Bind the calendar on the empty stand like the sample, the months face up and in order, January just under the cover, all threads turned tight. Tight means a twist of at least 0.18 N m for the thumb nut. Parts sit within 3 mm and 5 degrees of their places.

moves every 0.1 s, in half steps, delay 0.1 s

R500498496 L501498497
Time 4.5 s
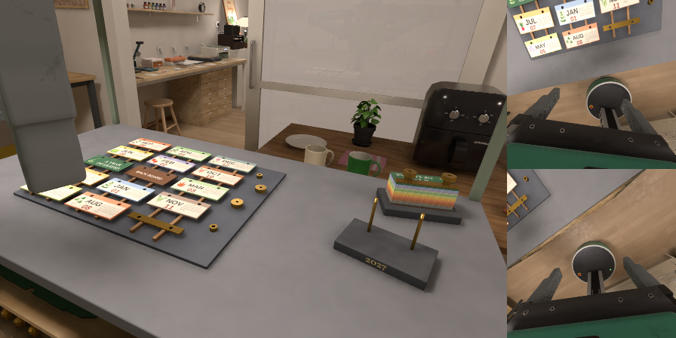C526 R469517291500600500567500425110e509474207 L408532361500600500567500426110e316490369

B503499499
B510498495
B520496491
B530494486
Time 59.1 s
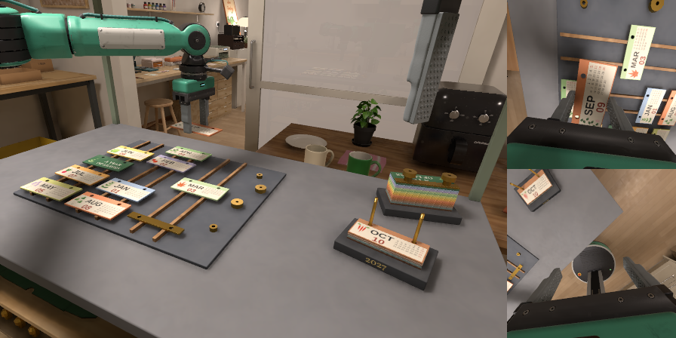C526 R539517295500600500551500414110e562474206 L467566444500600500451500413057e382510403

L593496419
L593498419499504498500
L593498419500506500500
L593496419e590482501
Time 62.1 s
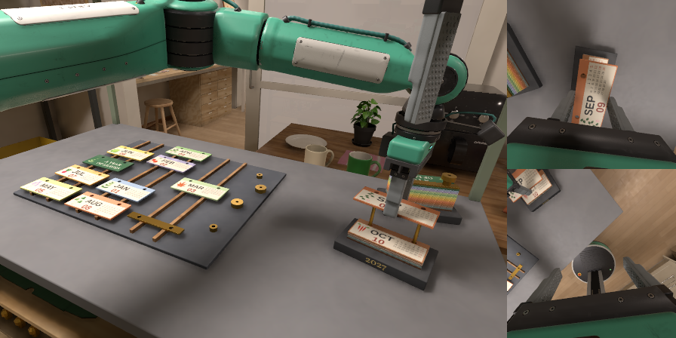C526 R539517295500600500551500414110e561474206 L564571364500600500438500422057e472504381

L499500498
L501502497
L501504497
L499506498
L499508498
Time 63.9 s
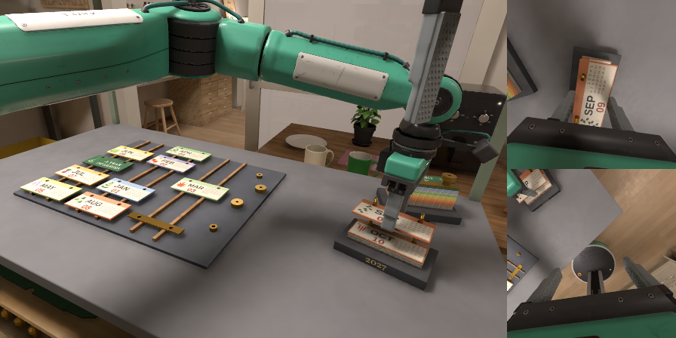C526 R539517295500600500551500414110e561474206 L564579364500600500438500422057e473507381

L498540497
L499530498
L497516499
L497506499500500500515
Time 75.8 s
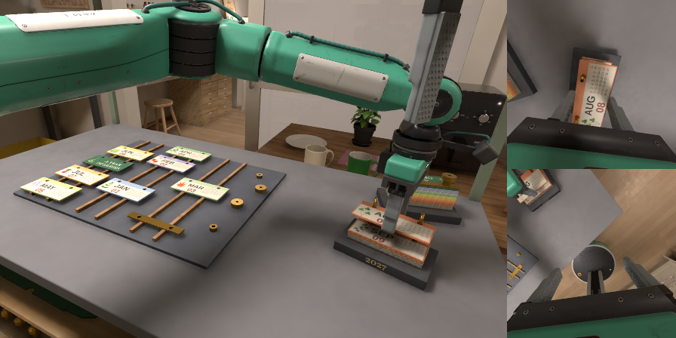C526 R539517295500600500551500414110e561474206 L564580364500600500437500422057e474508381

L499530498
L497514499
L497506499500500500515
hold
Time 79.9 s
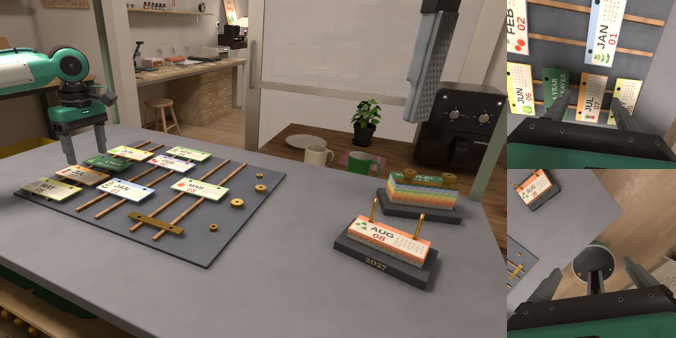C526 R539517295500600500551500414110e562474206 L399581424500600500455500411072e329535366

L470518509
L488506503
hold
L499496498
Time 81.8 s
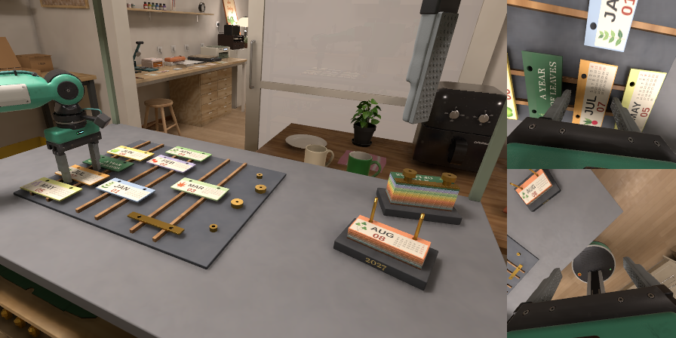C526 R539517295500600500551500414110e562474206 L394593427499600500455500410072e326537362

L499498498
L499498498501500497474
hold
L498498497500500500500
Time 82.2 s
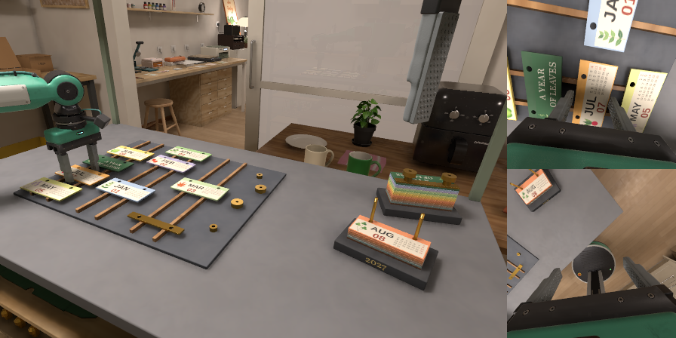C526 R539517295500600500551500414110e562474206 L394593427500600500455500410058e326537362

hold
hold
hold
L501484497
L502466496
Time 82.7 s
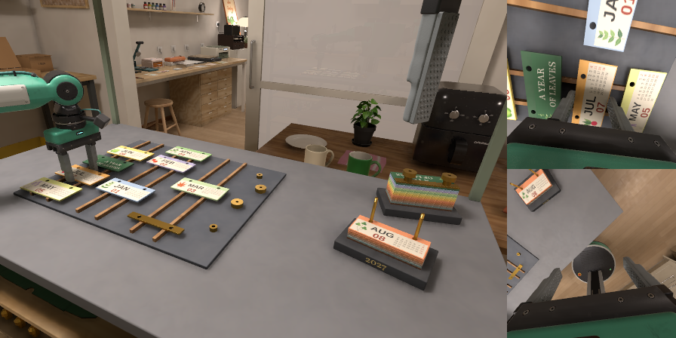C526 R539517295500600500551500414110e562474206 L394593426500600500455500410057e326537362

L518446491
L541430482e514494522
L569428471500502500500e530492540
L592432462500504500500e541480555
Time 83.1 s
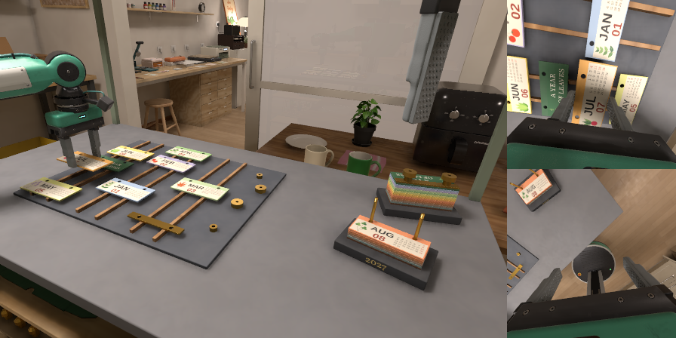C526 R539517295500600500551500414110e562474206 L401581424500600500455500411057e327535364

L605442456500504500500e548470562
L611450455500504500500e558466568
L613462454500504500500e566460569
L614472453500504500500e573454568
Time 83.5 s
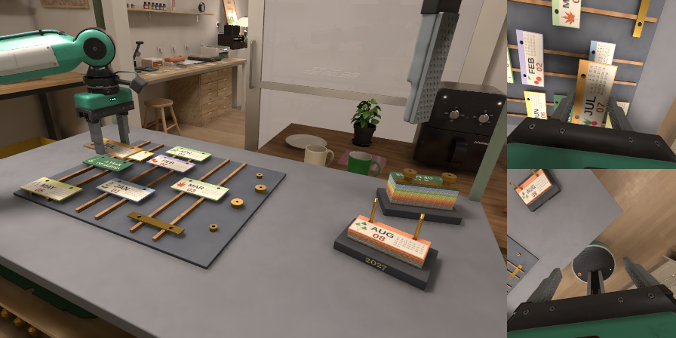C526 R539517295500600500551500414110e562474206 L424569416500600501453500412057e338530377

L616484452499506498500e586454567
L619492452499506498500
L619496452499504498500
L619496452499504498500
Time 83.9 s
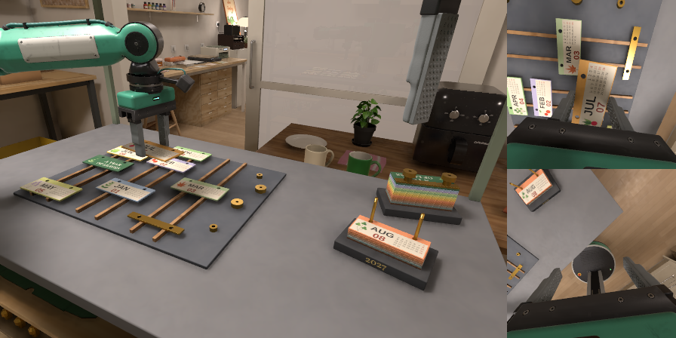C526 R539517295500600500551500414110e562474206 L451566406499600500449500414057e356519392

L619498452499504498500
L620498454501504497500
L622498453502504499500
L620498451500506500500e634458518
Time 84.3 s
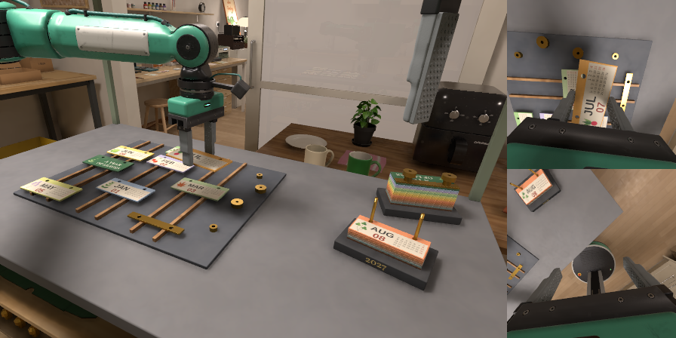C526 R539517295500600500551500414110e562474206 L474566397500600500447500415057e381508403

L619498452499506498500e634460507
L620496454501504497500
L619496452501504497500
L619498452501504497500
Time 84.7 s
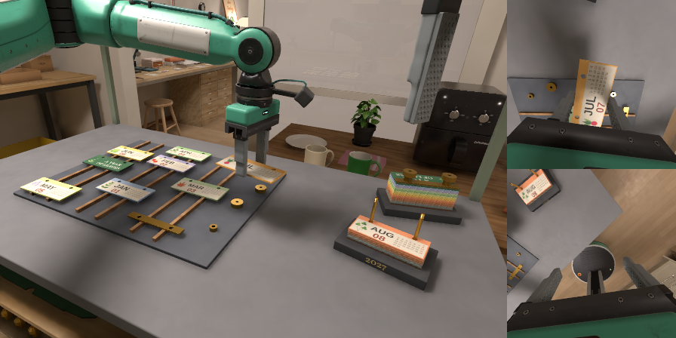C526 R539517295500600500551500414110e562474206 L504566386499600500444499417057e410500405

L620498454499504498500e629490472
L620498454500504500500e628492463
L620496454502504499500e625498455
L620496454501504497500e623504448
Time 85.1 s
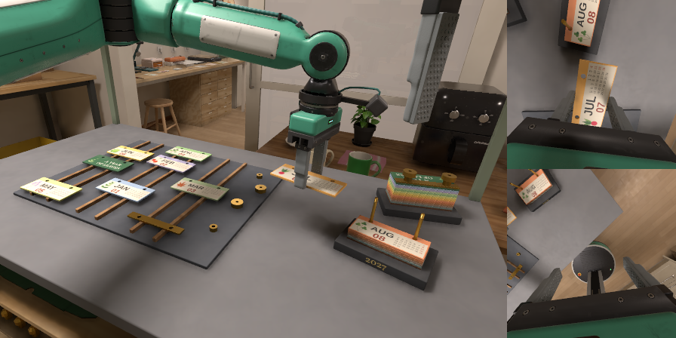C526 R539517295500600500551500414110e561474206 L531566376499600500441499419057e438498400

L616498456501504497500e614508441
L610500458501506497500e607512437
L594502465
L569508474
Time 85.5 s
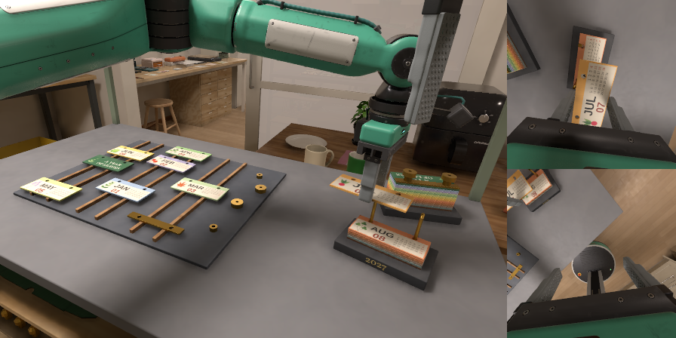C526 R539517295500600500551500414110e561474206 L556566367500600500438499421057e463498388

L538516489502502499500
L513520499
L503514501499500498500
L498506501
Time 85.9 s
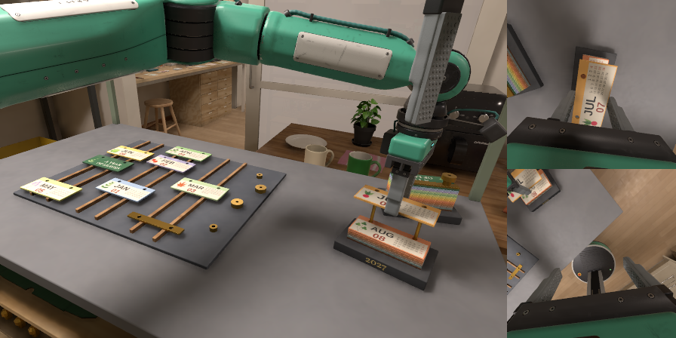C526 R539517295500600500551500414110e561474206 L564570364500600500437500422057e472502381

hold
hold
L499498498
hold
hold
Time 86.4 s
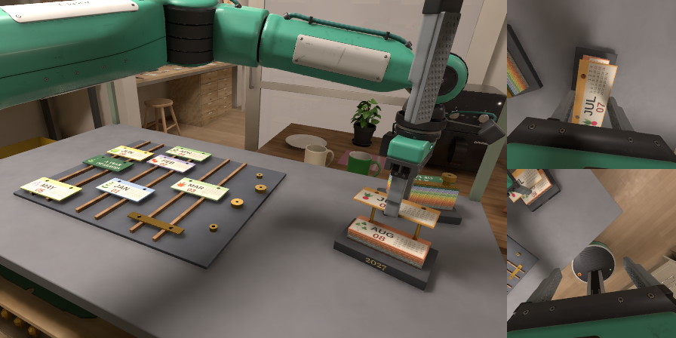C526 R539517295500600500551500414110e561474206 L564571364500600500438500422057e472503381

hold
L496498500
hold
hold
hold
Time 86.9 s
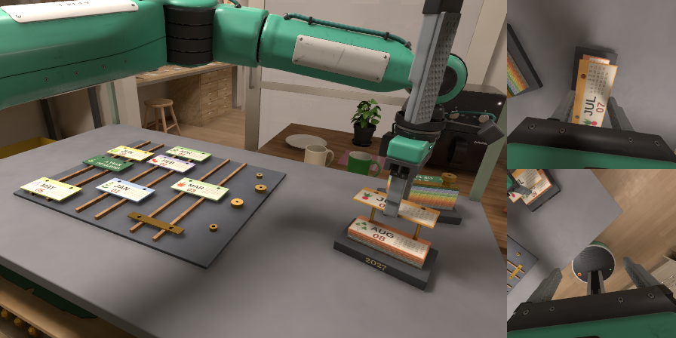C526 R539517295500600500551500414110e561474206 L564571364500600500438500422057e472503381

L499500498
L501502497
L502504496
L501506497
L499508498
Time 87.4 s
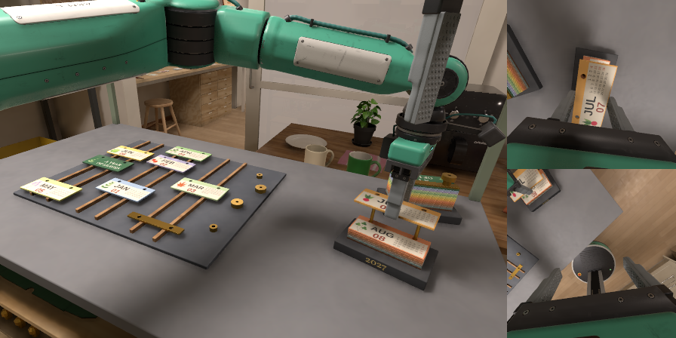C526 R539517295500600500551500414110e561474206 L565572364500600500438500422057e473503381

L497508499
L496508498
L498508497
L499506498
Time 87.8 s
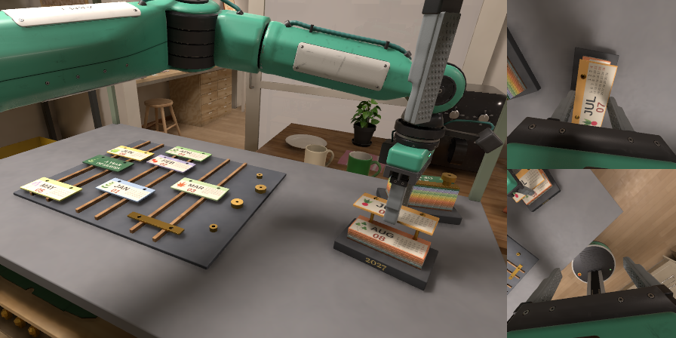C526 R539517295500600500551500414110e561474206 L564574364500600500438500422057e473505381

L499504498
L497502499
hold
hold
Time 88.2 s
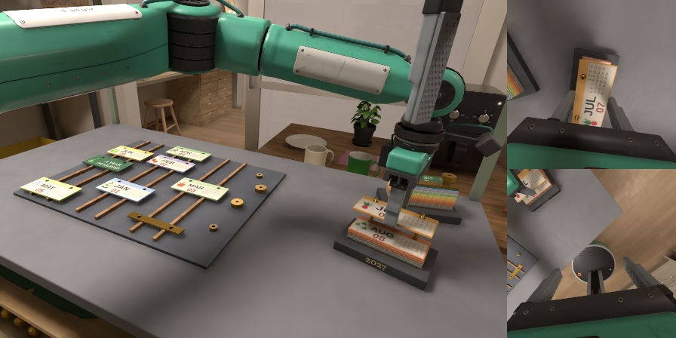C526 R539517295500600500551500414110e561474206 L565576364500600500438500422057e473505381

hold
L499506498
L499516498
L499528498e512514493
L497536499e510516494
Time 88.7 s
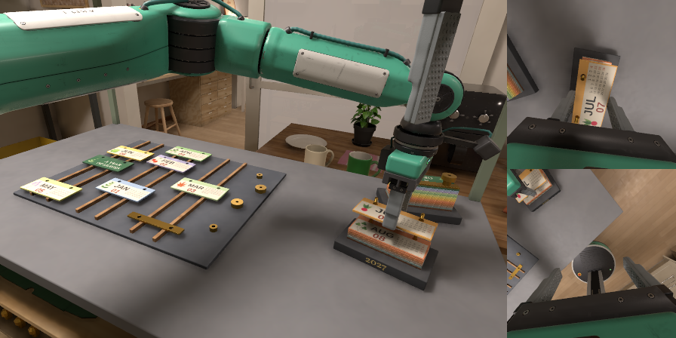C526 R539517295500600500551500414110e561474206 L565577364500600500438500422057e473507381

L497534499
L497524499
L499514498
L499506498500500500515
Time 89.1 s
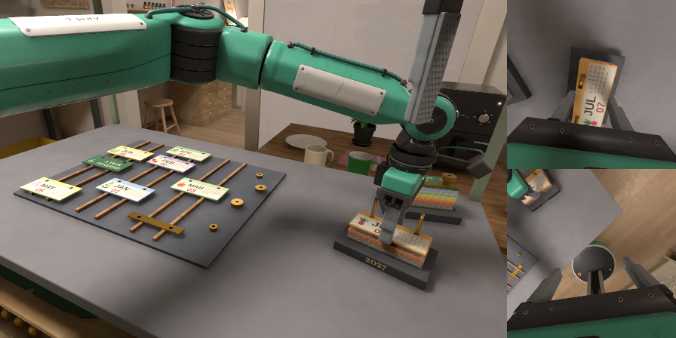C526 R539517295500600500551500414110e562474206 L565585364500600500437500422057e474509381

hold
hold
hold
hold
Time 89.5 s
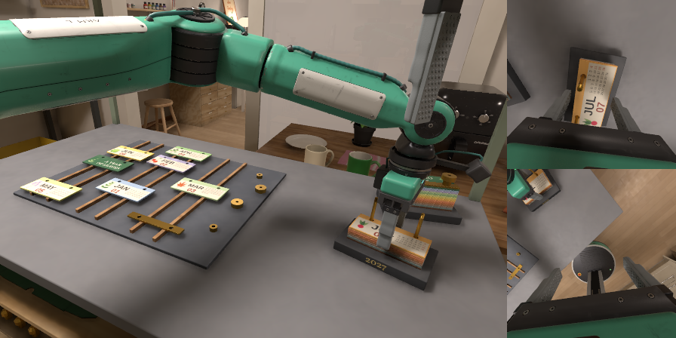C526 R539517295500600500551500414110e562474206 L565586364500600500437500422072e474510380

hold
L497484499
L497466499
L496442500
L489424505e492464503
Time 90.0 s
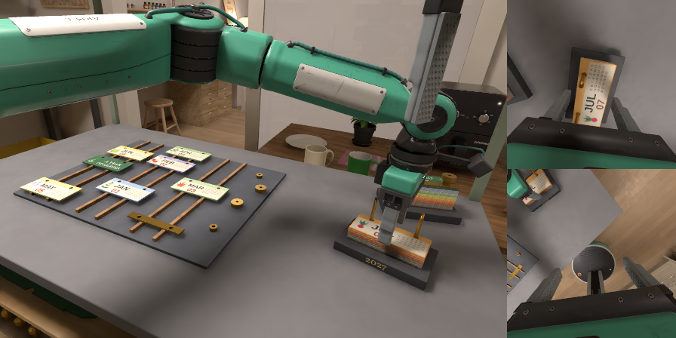C526 R539517295500600500551500414110e562474206 L565583364500600500438500422072e474509381

L468424517e473458517
L443438533500498500500
L419464552500496500500
L403486564500496500500
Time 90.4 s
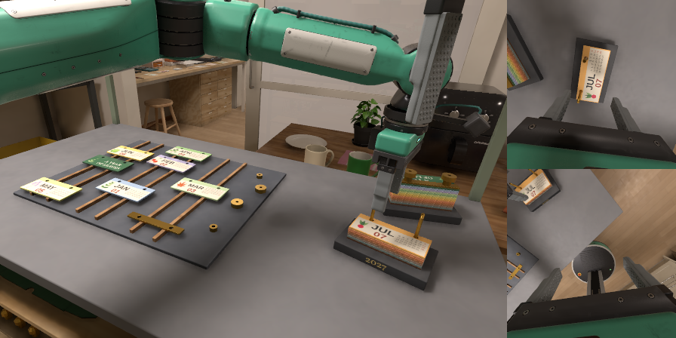C526 R539517295500600500551500414110e562474206 L558568368500600500438500422072e466500386

L397498569500494500500e406494553
L396498567e400494548
L395498565501496502500e403502541
L396498567499494503500e402508535
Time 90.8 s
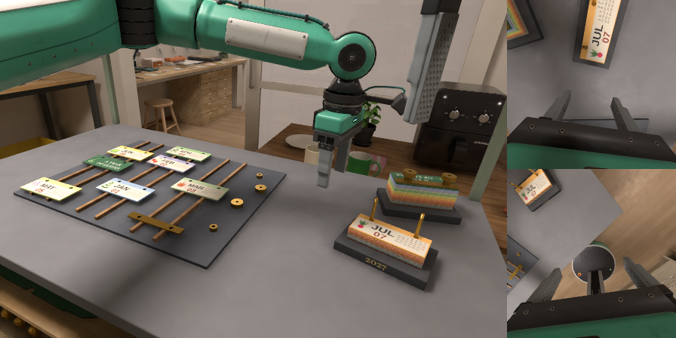C526 R539517295500600500551500414110e561474206 L536566383501600500441501419072e444498398

L397498566e400510529
L397498566500496500500e399510523
L397498566500494500500e400516517
L396498567e403516511
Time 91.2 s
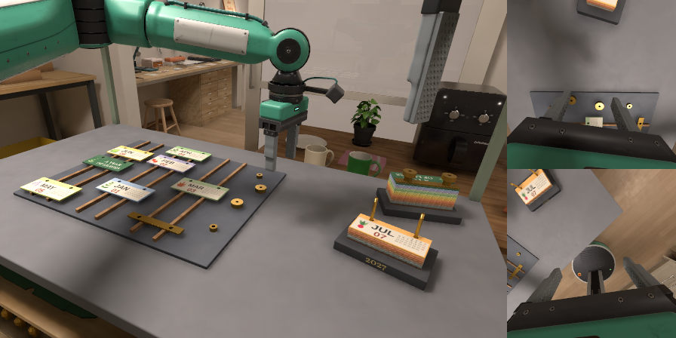C526 R539517295500600500551500414110e562474206 L513566398501600500444500417072e420500404

L397498566501496502500
L397498566501494502500
L399498565
L397496566500496500500
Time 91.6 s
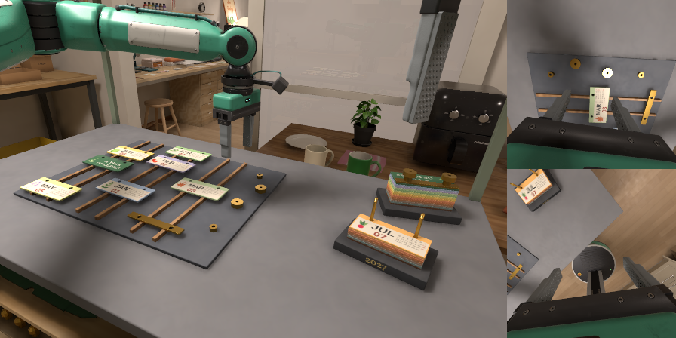C526 R539517295500600500551500414110e562474206 L490566413500600500447500415072e397504405

L397496566500494500500
L397498566501494502500
L397498566501496502500
L399500565501496502500
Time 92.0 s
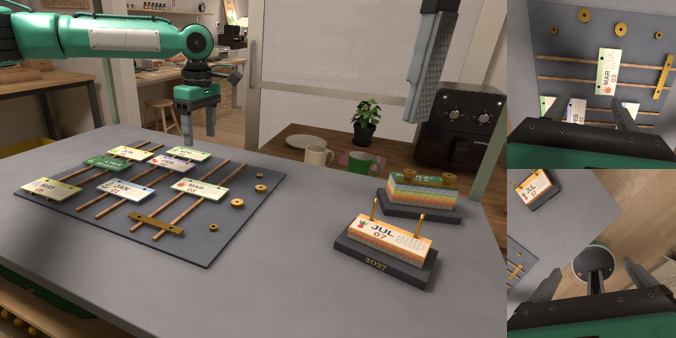C526 R539517295500600500551500414110e562474206 L467566428500600500450500413072e377511402

L399504565501494502500
L399510565500492500500
L399520565
L401530564503496501500
